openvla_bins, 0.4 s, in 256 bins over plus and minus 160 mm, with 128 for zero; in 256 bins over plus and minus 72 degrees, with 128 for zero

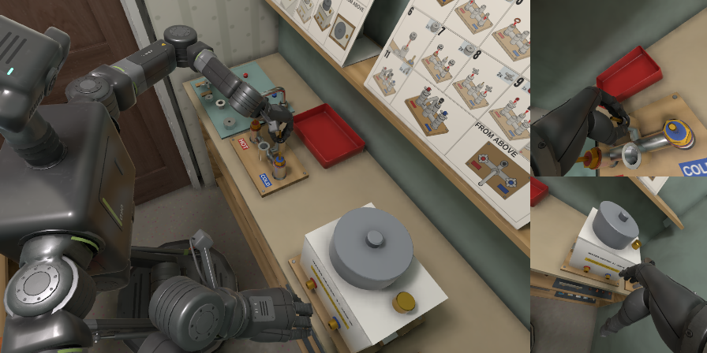R 8 247 556, 2 57 82, 99 -15 8, 96, tips 15 -12 123, 21 106 124, 4 106 125, -13 107 122, -28 104 102. L 49 -128 992, 2 57 82, -83 47 -31, 15, tips 14 -30 124, 24 -58 125, 6 -61 125, -10 -43 56, -22 -42 51. Base. Camera 834, -2 -57 -82

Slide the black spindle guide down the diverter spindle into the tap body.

128 128 128 128 128 128 255 128 128 128 128 128 128 128 128 128 128 128 128 128 128 128 128 128 128 128 128 128 65 129 128 128 128 122 128 128 125 128 128 129 134 128 130 133 128 128 128
